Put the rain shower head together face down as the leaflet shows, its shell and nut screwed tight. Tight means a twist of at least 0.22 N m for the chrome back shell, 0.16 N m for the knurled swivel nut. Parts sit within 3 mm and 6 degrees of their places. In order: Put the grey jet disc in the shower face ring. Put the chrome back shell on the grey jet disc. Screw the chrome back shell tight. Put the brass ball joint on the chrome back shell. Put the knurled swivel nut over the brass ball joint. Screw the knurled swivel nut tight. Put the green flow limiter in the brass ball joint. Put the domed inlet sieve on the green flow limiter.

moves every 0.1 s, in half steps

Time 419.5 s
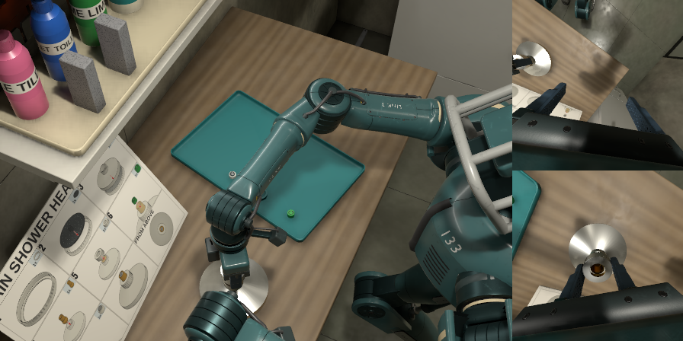C554 R483784394499600499521500402047e526734456 L482741329500600501490501400110e548707298

R500522500
R500522502
R500520500
R500516500
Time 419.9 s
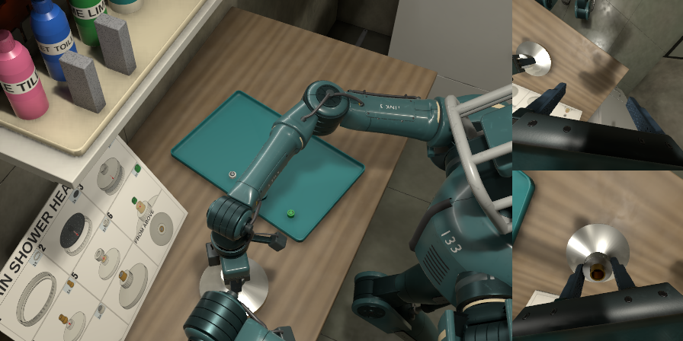C554 R483789394499600499521500402047e525736457 L482741329500600501490501400110e548707298

R500510500500502500500
R500504500500516500500
R500506500500536500500
R500506500500568500500
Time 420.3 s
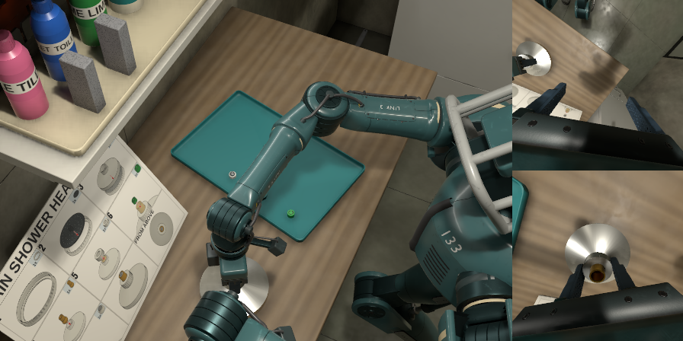C554 R483790394499600499508500400047e525736457 L482741329500600501490501400110e548707298

R500506500498596500500
R500506500498608500500
R500506500498610500500e504486501
R500506500498612500500
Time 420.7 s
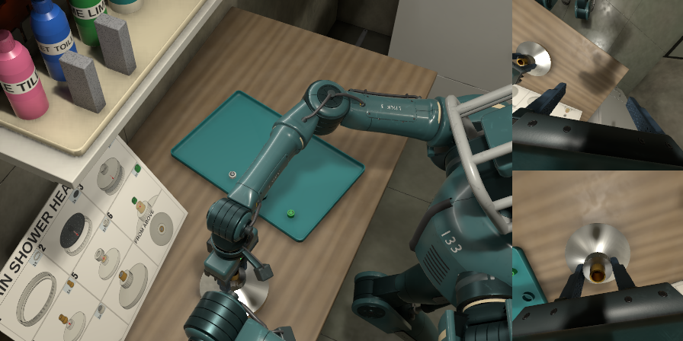C554 R483790394499600500439499421047e526734456 L482741329500600501490501400110e548707298

R502506500498612500500
R502506502498612500500
R502506502498612500500
R502506500500612500500
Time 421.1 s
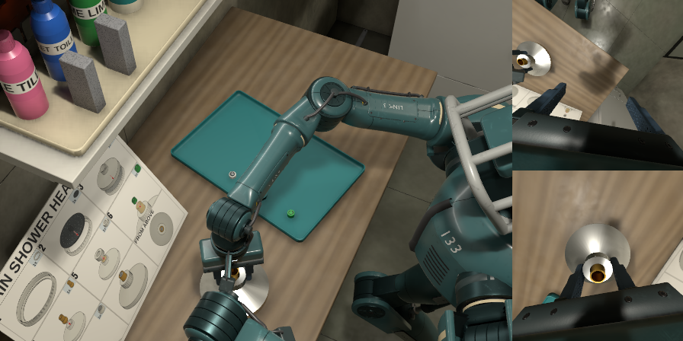C554 R483790394500600499400499492047e526732456 L482741329500600501490501400110e548707298

R500506500500612500500
R502506500500610500500
R502506500500610500500e505482495
R502506500500612500500
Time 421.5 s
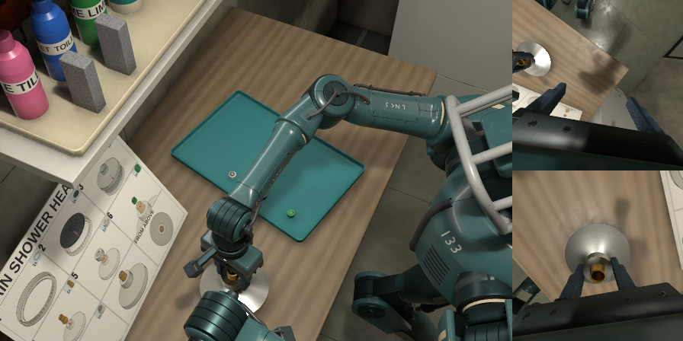C554 R483790394499600499426500567047e527729455 L482741329500600501490501400110e548707298

R502506500500612500500
R502506500500612500500
R502506500500612500500
R502506500498612500500
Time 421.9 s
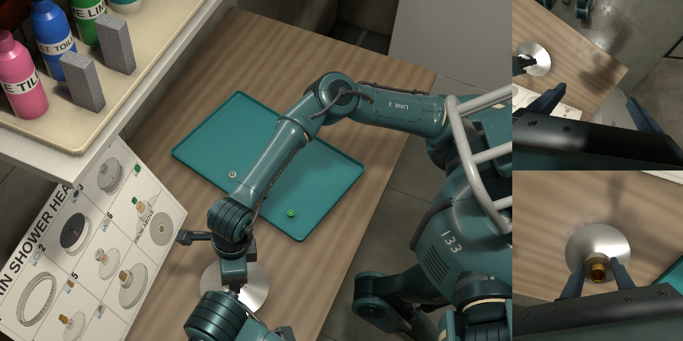C554 R483790394499600499499500600047e528726454 L482741329500600501490501400110e548707298

R502506500498612500500
R502506500498612500500e508480489
R502506498498610498500
R502506498498610500500
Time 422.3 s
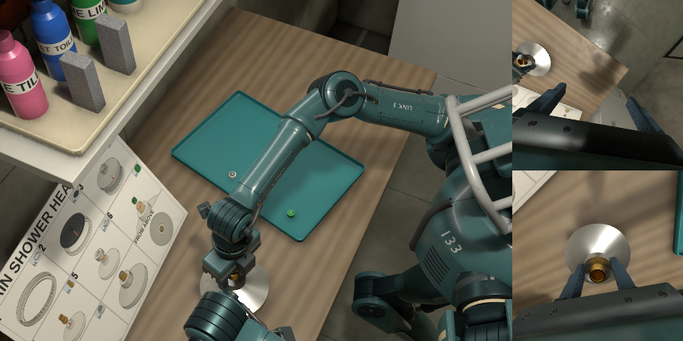C554 R483790394499600500565501576047e530722452 L482741329500600501490501400110e548707298

R502504498498604500500
R500502498498570500500
R500500498498532500510
R500500498500512500509
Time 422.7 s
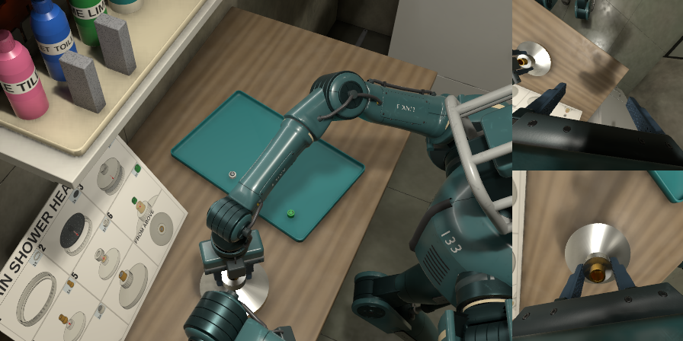C554 R483790394499600499597501524047e531720450 L482741329500600501490501400110e548707298

hold
hold
R500500500498494500500
R500500502498468500500
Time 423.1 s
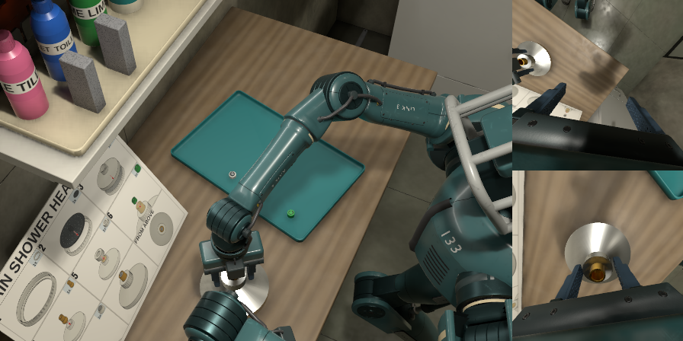C554 R483790393499600499597501524056e531720450 L482741329500600501490501400110e548707298

R500500502500438500500
R500500500502416500500
R500500498500404502500
R500500500500398502500
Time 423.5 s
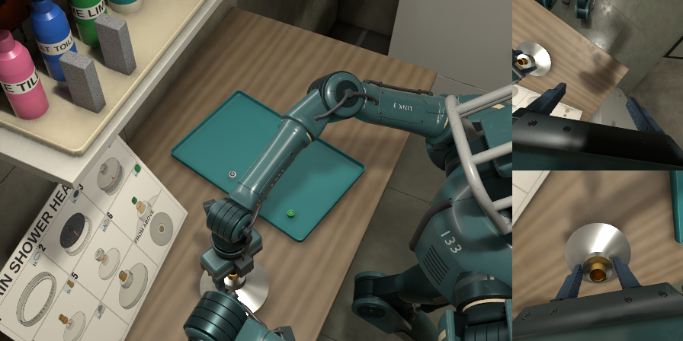C554 R483790393499600499568501573056e530723452 L482741329500600501490501400110e548707298

R500500502500398500500
R500500500502398500500
R500502500502396500500e496510503
R500500500500396500500
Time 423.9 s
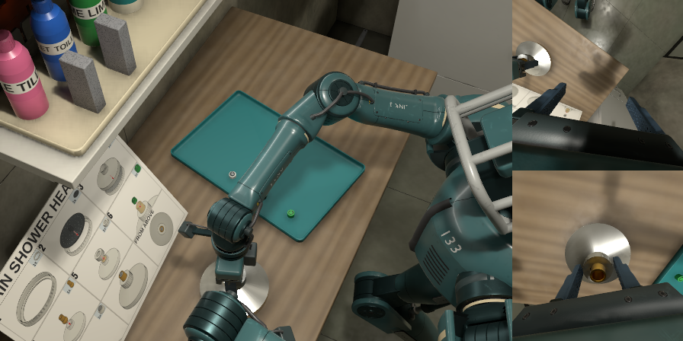C554 R483790394499600500499500600056e528726454 L482741329500600501490501400110e548707298

R500500500500398500500
R500500500500398500500
R500502500500396500500
R500500500500396500500
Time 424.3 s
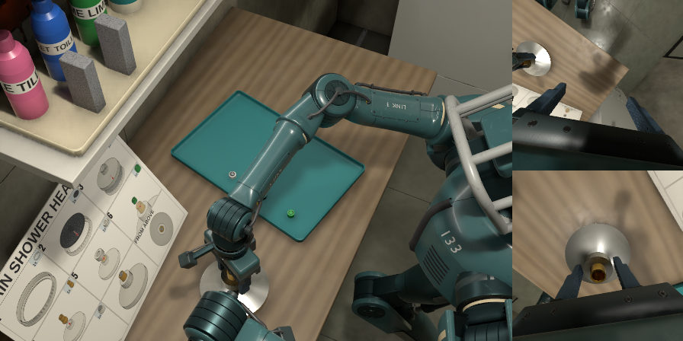C554 R483790394499600499430500571056e527729455 L482741329500600501490501400110e548707298

R500500500500396500500
R500500500500398502500
R500502500502398500500
R500500500502396500500
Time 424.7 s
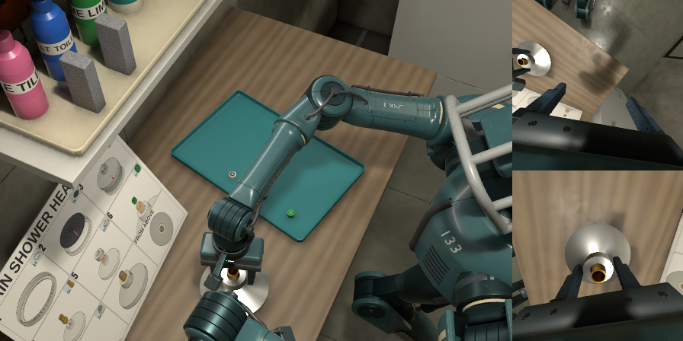C554 R483790394499600499400499503056e526732456 L482741329500600501490501400110e548707298

R500500500500396500500
R500500500500396500500e498504502
R500500500500398500500
R500500498500398500500
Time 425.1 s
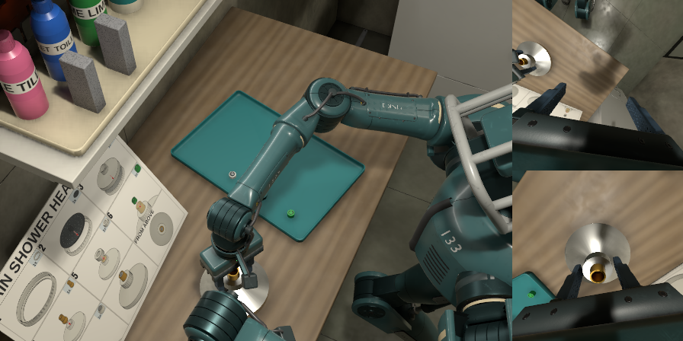C554 R483790394499600499426499432056e526734457 L482741329500600501490501400110e548707298

R500500500500396500500
R500500502502396500500
R500500500502400500500
R500500498500416500500
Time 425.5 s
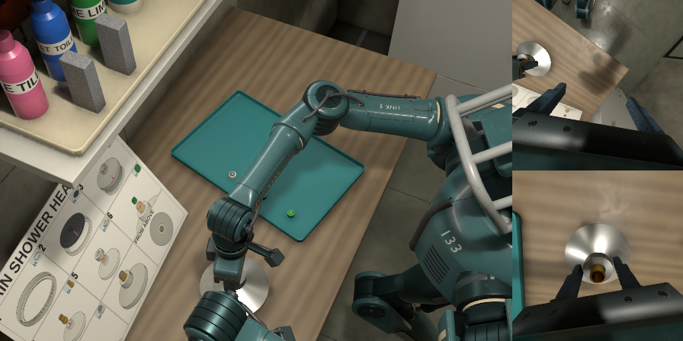C554 R483790394499600499494499400056e525736457 L482741329500600501490501400110e548707298

R500500500500438500500
R500500502500466500500
hold
hold
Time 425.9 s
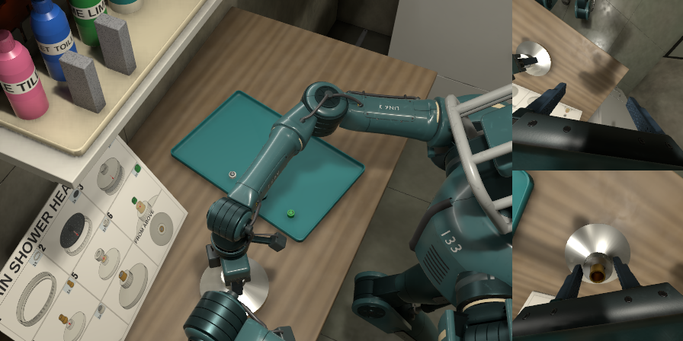C554 R483790394499600499523499403056e525737457 L482741329500600501490501400110e548707298

R500500500500500500460
R500500500500500500460
R500500500500500500460
R500500500500500500490
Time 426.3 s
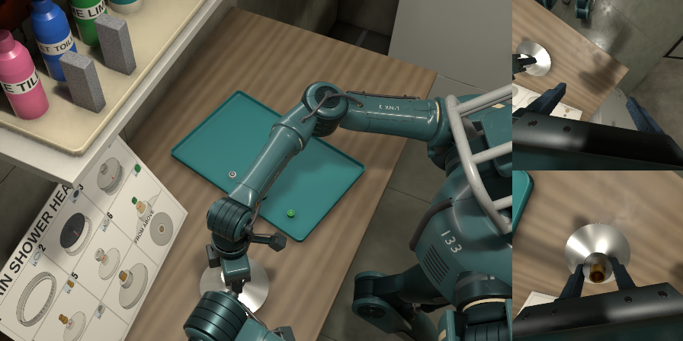C554 R483790394499600499523499403047e525737457 L482741329500600501490501400110e548707298

R500500500500500500490
R500500500500500500490
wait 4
R500504500500516500500
R500506500500538500500
R500506500500570500500
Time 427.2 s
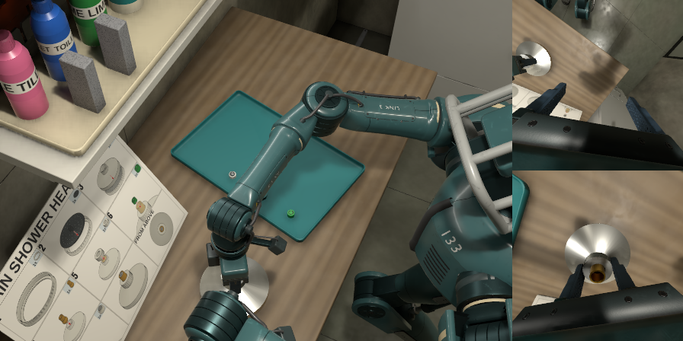C554 R483790394499600499510499401047e525737457 L482741329500600501490501400110e548707298

R500506500500596500500
R500506500500608500500e504486497
R500506500500612500500
R500506500500612500500
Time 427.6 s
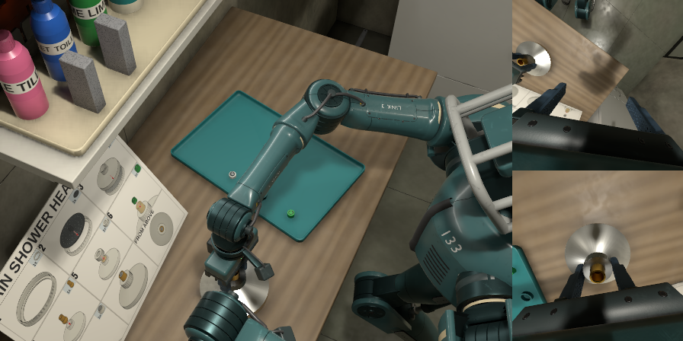C554 R483790394499600499448499414047e525734456 L482741329500600501490501400110e548707298

R500506500500612500500
R500506500498612500500
R500506500498612500500
R500506500500612500500
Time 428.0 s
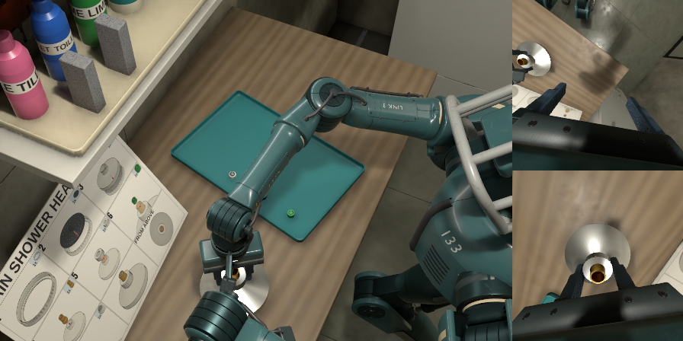C554 R483790394499600499402499480047e526732456 L482741329500600501490501400110e548707298

R500506500500612500500
R502506500500612500500e508480497
R502506500500612500500
R502506500500612500500
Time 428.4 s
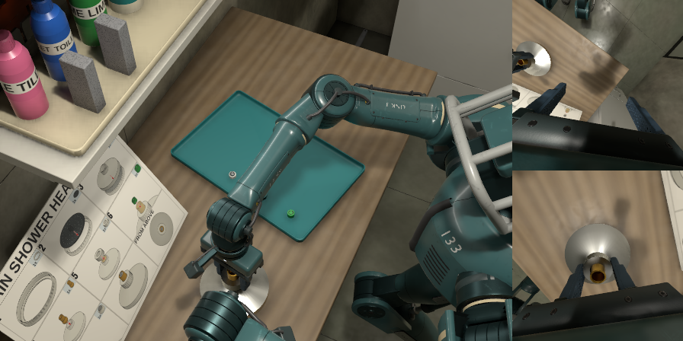C554 R483790394499600499425500566047e527729455 L482741329500600501490501400110e548707298

R502506500500612500500
R502506500500612500500
R502506500500612500500
R502506500498612500500
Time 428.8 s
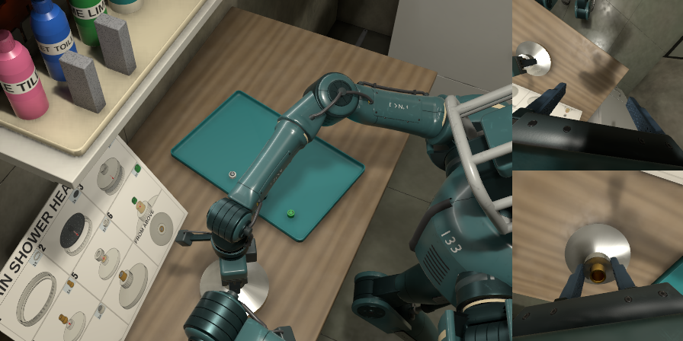C554 R483790394499600500498500600047e528726454 L482741329500600501490501400110e548707298

R502504500498612500500
R502504500498612500500
R502504498498612500500
R502504498498612500500e510480488
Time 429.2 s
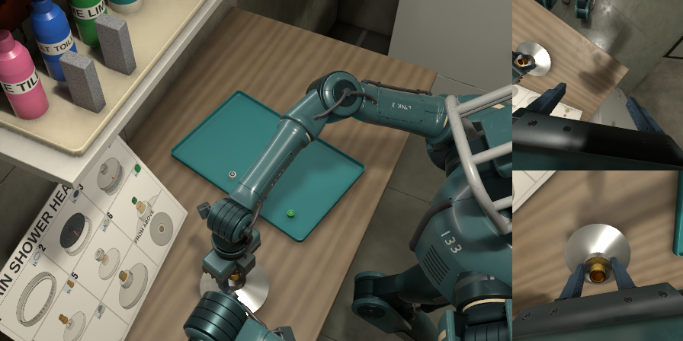C554 R483790394499600500564501577047e529723452 L482741329500600501490501400110e548707298

R500504498498606500500
R500502500498570500500
R500500500498532500510
R500500500498510500509
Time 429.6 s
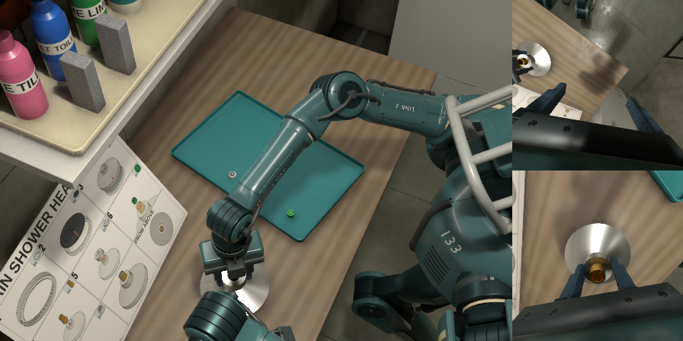C554 R483790394500600500597500525047e531720450 L482741329500600501490501400110e548707298

hold
R500498500
R500498498500494502500
R500500498500468502500
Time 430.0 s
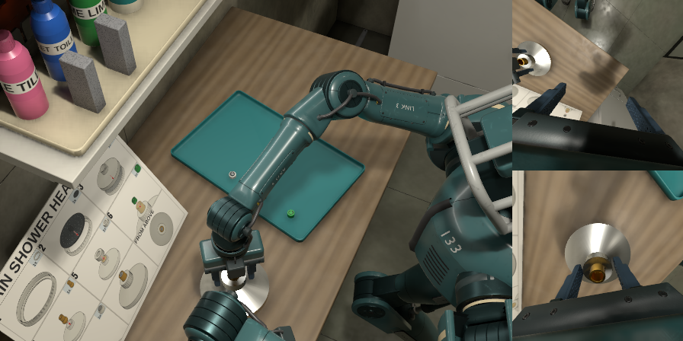C554 R483790394499600499597501524056e531720451 L482741329500600501490501400110e548707298

R500500500500440500500
R500500502502416500500
R500500500502402500500
R500500500500398500500
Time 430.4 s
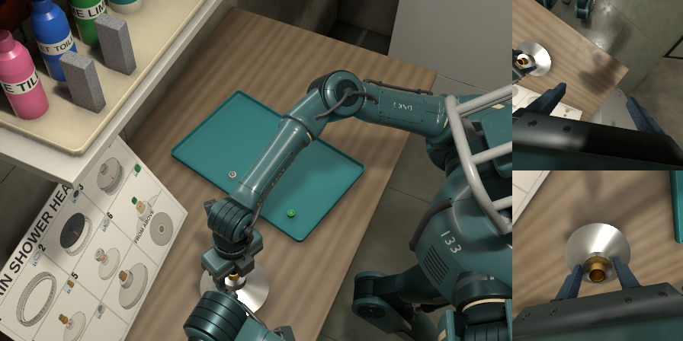C554 R483790394499600499575501566056e530723452 L482741329500600501490501400110e548707298

R500502500500398500500
R500502500500398500500
R500500500500396500500
R498500500500396500500e497508505
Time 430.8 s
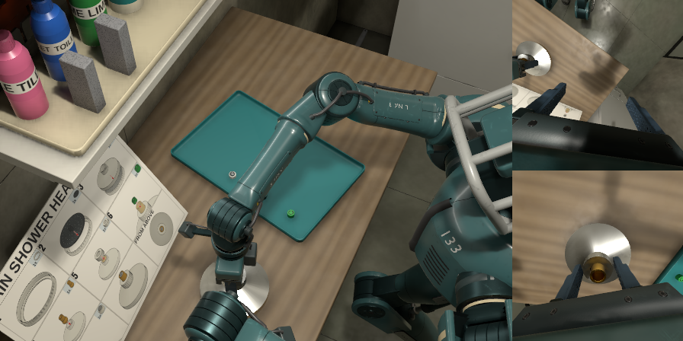C554 R483790394499600499499501600056e528727454 L482741329500600501490501400110e548707298

R500500500502396502500
R500500500500398502500
R500500500500398500500
R500502500502398500500
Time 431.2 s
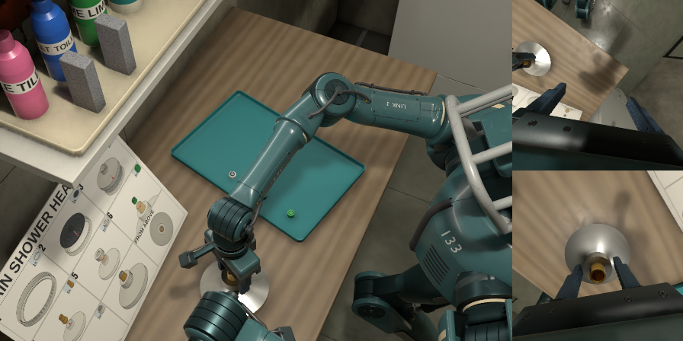C554 R483790394499600499430500571056e527729455 L482741329500600501490501400110e548707298

R500500498502396500500
R500500500500396500500
R500500502500396500500
R500500500500398500500
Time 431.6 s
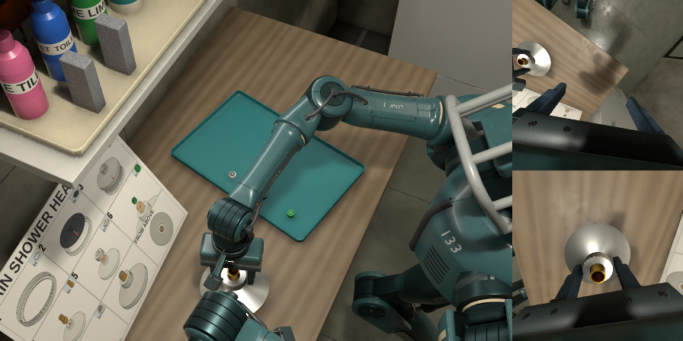C554 R483790394499600499400499502056e526732456 L482741329500600501490501400110e548707298

R500500500500398500500
R500502500502398500500
R500500500502396500500
R500500500500396500500
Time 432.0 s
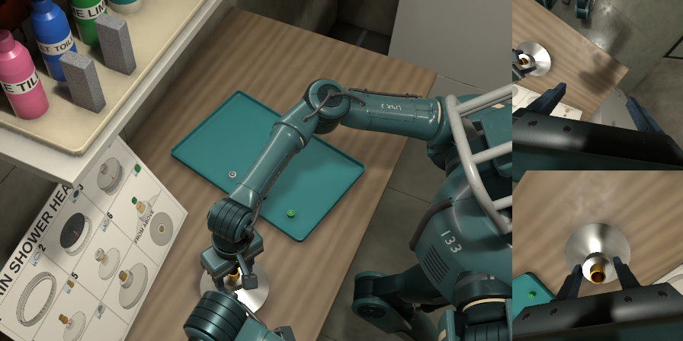C554 R483790394499600500427499432056e525735457 L482741329500600501490501400110e548707298

R500500500500396500500
R500500500500396500500e500502500
R500500498502400500500
R500500500502416500500
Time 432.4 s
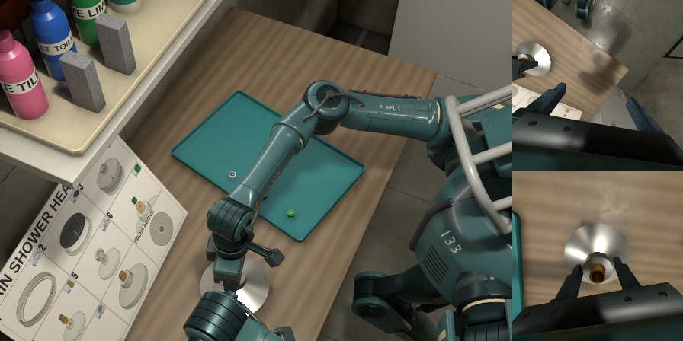C554 R483790394499600499485499401056e525736457 L482741329500600501490501400110e548707298

R500500500500438500500
R500500500500466500500
R502500500500488500500
hold
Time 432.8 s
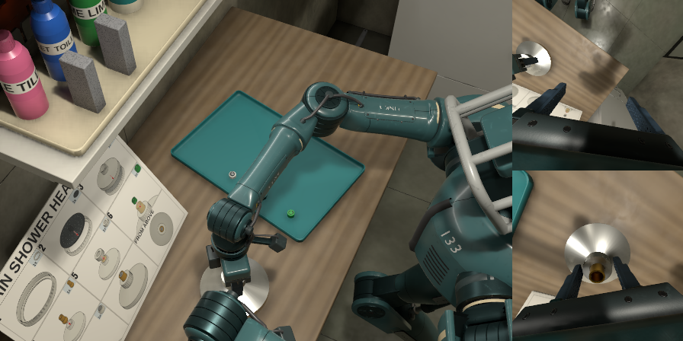C554 R483790394499600499523500403056e525737457 L482741329500600501490501400110e548707298

R500500500500502500460
R498500500500502500460
R500500500500500500460
R500500500500500500490
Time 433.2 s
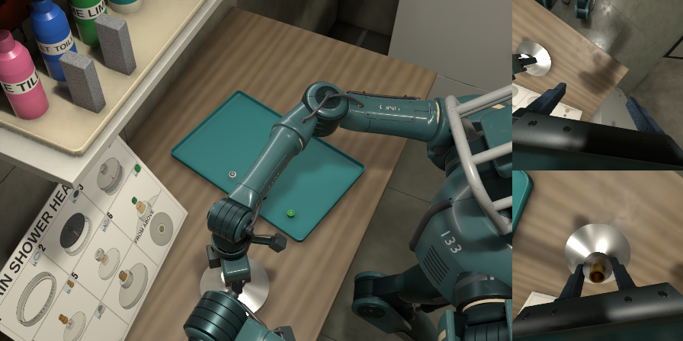C554 R483790394499600499523499403047e525737457 L482741329500600501490501400110e548707298

R500500500500500500490
R500500500500500500490
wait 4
R500504500500516500500
R500506500500538500500
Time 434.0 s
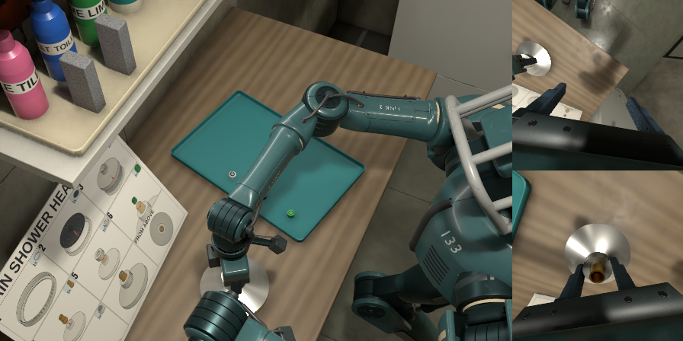C554 R483790394499600499515499401047e525737457 L482741329500600501490501400110e548707298

R500506500500568500500
R500506500500596500500
R500506502498608500500
R500506502498612500500
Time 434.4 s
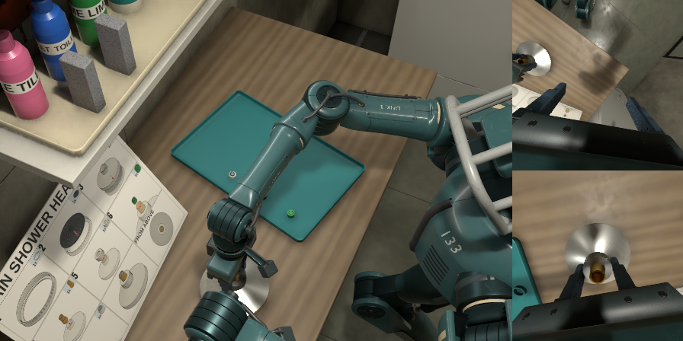C554 R483790394499600500448499414047e525736457 L482741329500600501490501400110e548707298

R500506502498612500500
R500506500498612500500e504484499
R500506500498612500500
R500506500498612500500
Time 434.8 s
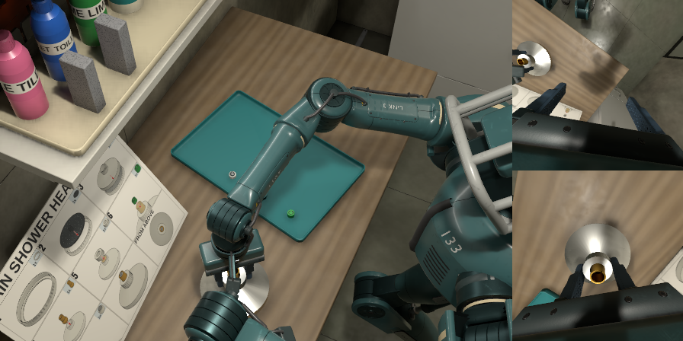C554 R483790394500600499402500480047e526733456 L482741329500600501490501400110e548707298

R500506500500612500500
R500506500500612500500
R502506500500614502500
R502506500500612500500
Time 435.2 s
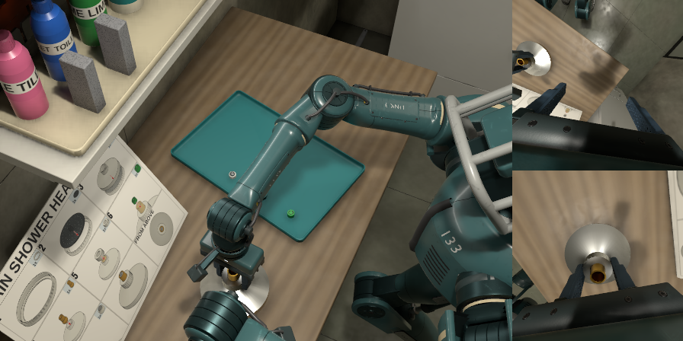C554 R483790394499600499413500550047e527730456 L482741329500600501490501400110e548707298

R502506500500612500500
R502506500500612500500
R502506500500612500500e507480493
R502506500500612500500
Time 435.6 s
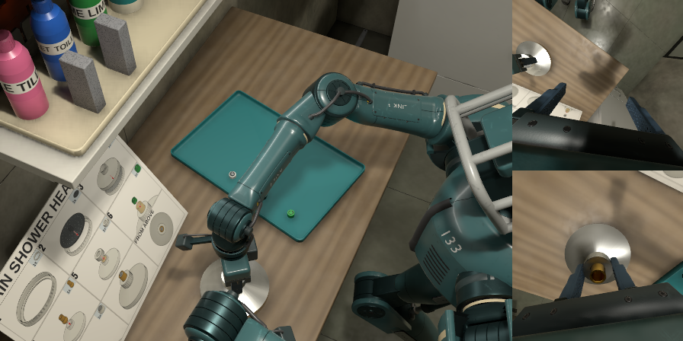C554 R483790394499600499487501599047e528727455 L482741329500600501490501400110e548707298

R502506500500612500500
R502506500500612500500
R502506500498612500500
R502504500498612500500
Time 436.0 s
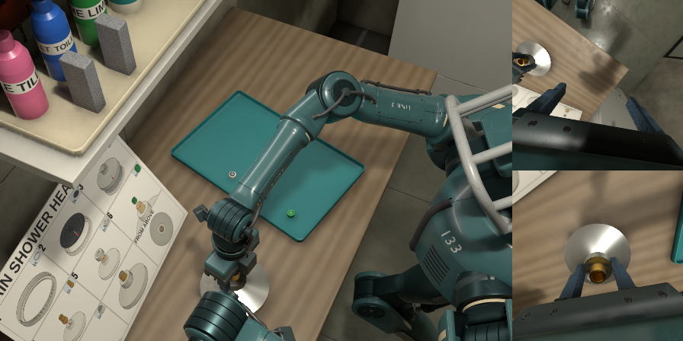C554 R483790394499600500564501577047e529724453 L482741329500600501490501400110e548707298

R502504498498612500500
R500504498498606500500
R500502498498570500500
R500500498498532500510
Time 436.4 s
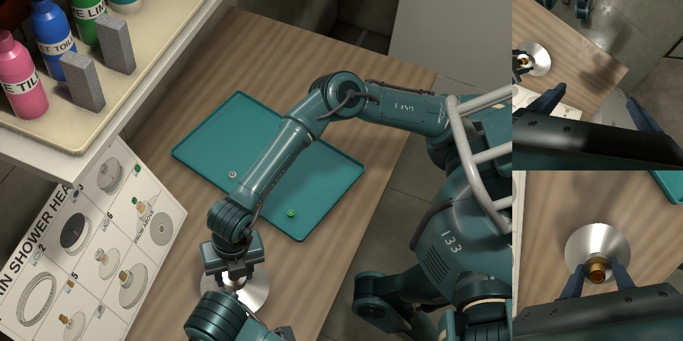C554 R483790394500600500597500525047e530721451 L482741329500600501490501400110e548707298

R500500498498510500509
hold
hold
R500498500500496502500
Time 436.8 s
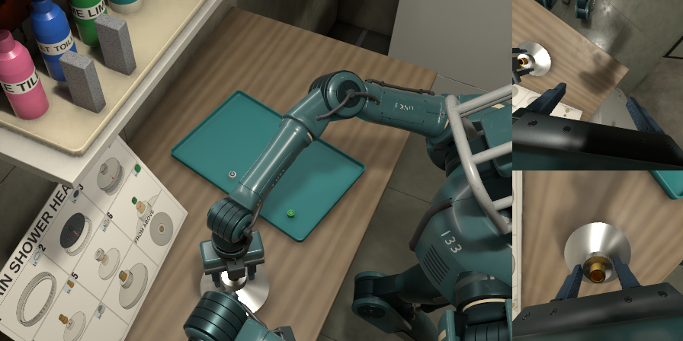C554 R483790393500600499597501523056e530721451 L482741329500600501490501400110e548707298

R500498500500470502500
R500500502500438500500
R498502502502416500500
R498500500502404500500e495514505
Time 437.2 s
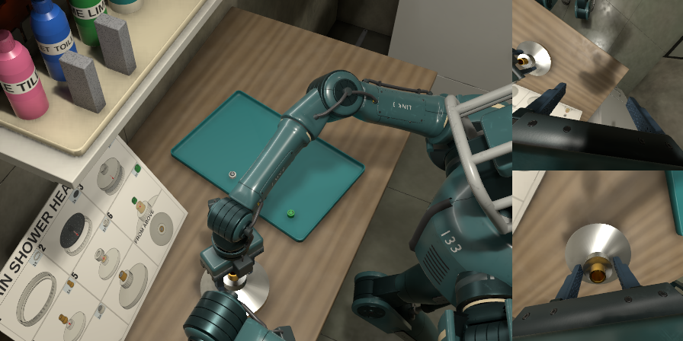C554 R483790394499600499575501566056e530723452 L482741329500600501490501400110e548707298

R500500500500398500500
R500500500500396500500
R502502500500396500500
R500502500500398500500
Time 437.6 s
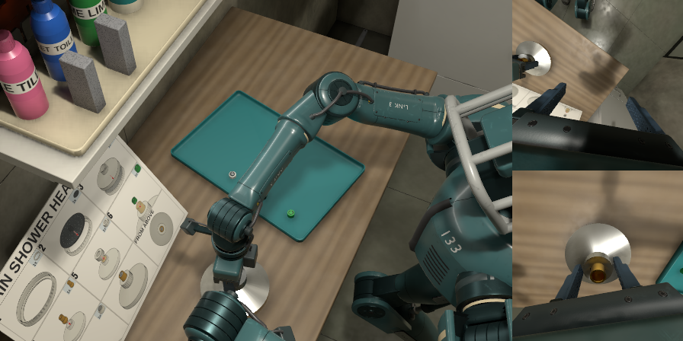C554 R483790394499600499508501600056e528726454 L482741329500600501490501400110e548707298

R500500500500398500500
R500500500502396502500
R500500500500396502500e497508505
R500502500500396500500
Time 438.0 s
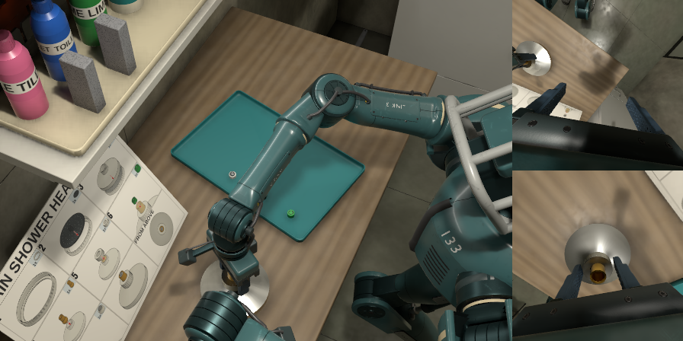C554 R483790394499600499437500577056e527729455 L482741329500600501490501400110e548707298

R500500500500398500500
R500500500502398500500
R500500500502396500500
R500502500500396500500
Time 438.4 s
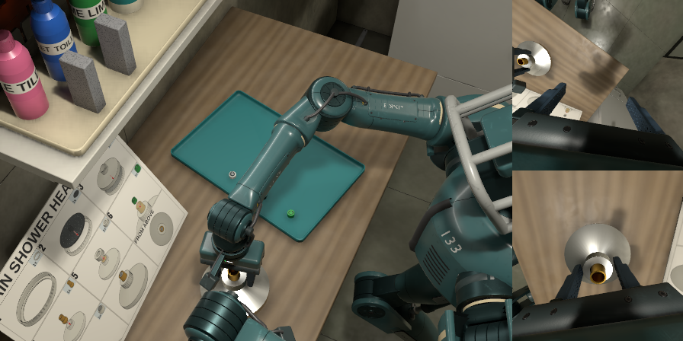C554 R483790394499600499401499512056e526732456 L482741329500600501490501400110e548707298

R500500500500398500500
R500500500500398500500
R500500500500396500500
R500500500500396500500
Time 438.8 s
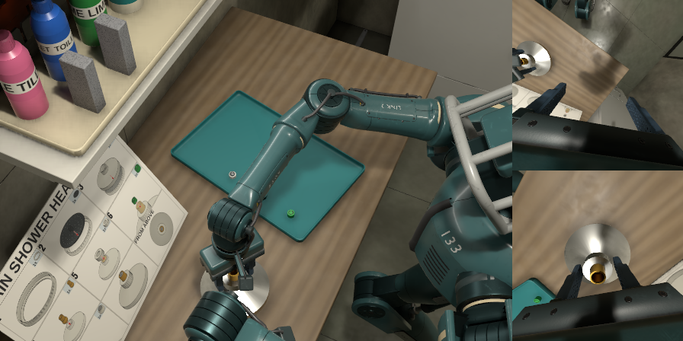C554 R483790394499600499420499439056e525735457 L482741329500600501490501400110e548707298

R500502500502396500500e500504500
R500500500502398500500
R500500500500398500500
R500500500500400500500
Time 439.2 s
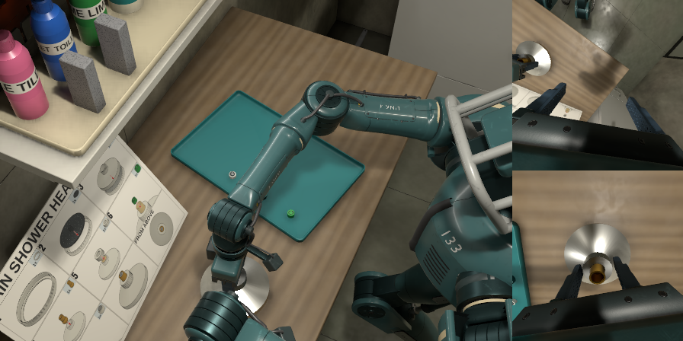C554 R483790394499600499484499401056e525736457 L482741329500600501490501400110e548707298

R500500500500416500500
R500500500500436500500
R500500500500466500500
R500500500500488500500
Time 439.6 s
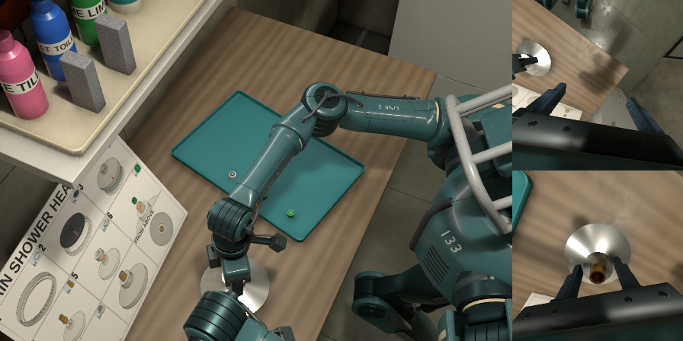C554 R483790394499600499523499403056e525737457 L482741329500600501490501400110e548707298

hold
R500500500500500500460
R500500500500502500460
R500500500500502500460
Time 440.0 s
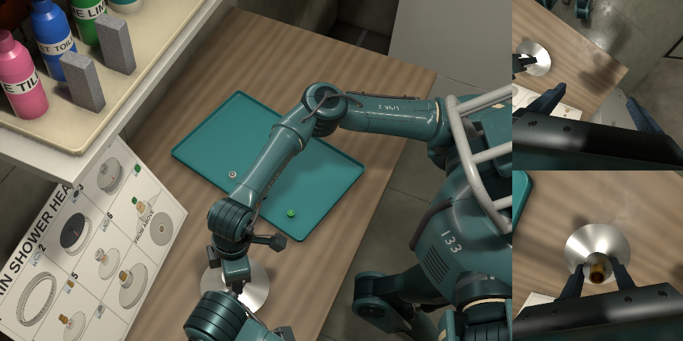C554 R483790394499600499523499403047e525737457 L482741329500600501490501400110e548707298

R500500500500500500490
R500500500500500500490
R500500500500500500490
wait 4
R500502500500516500500
R500506500500538500500
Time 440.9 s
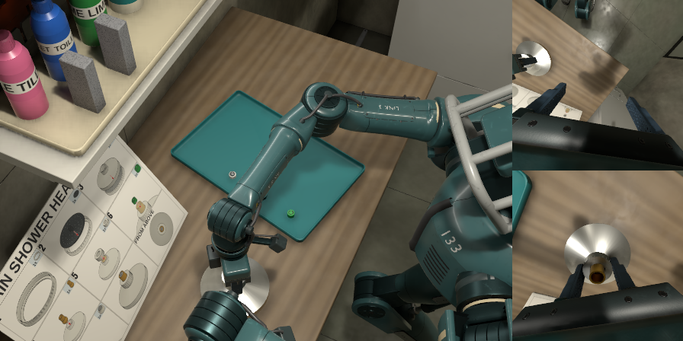C554 R483790394499600499519499402047e525737457 L482741329500600501490501400110e548707298

R500506500500566500500
R500506500500592500500
R500506500500604500500
R500506500500606500500e504488499
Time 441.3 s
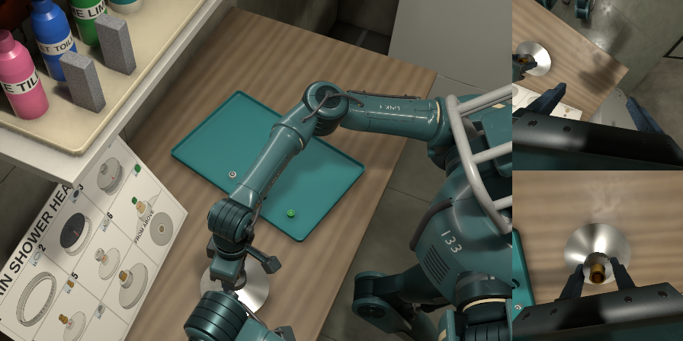C554 R483790394499600499459499409047e525736457 L482741329500600501490501400110e548707298

R500506500500606500500
R500506500500608500500
R500506500498608500500
R500506500498606500500
